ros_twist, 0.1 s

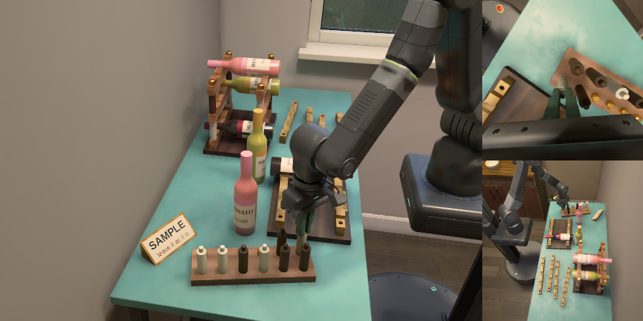R 438 256 98, 0 0 -100, 68 73 0, 9. Base. Camera 452 985 757, 15 -82 -55, -98 -19 1

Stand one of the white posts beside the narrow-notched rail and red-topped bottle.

twist: {linear: {x: 0.001, y: 0.001, z: 0.079}, angular: {x: 0.00, y: 0.00, z: 0.00}}
gripper: {position: 0.000}
cmd_vel: {linear: {x: 0.000, y: 0.000}, angular: {z: 0.00}}
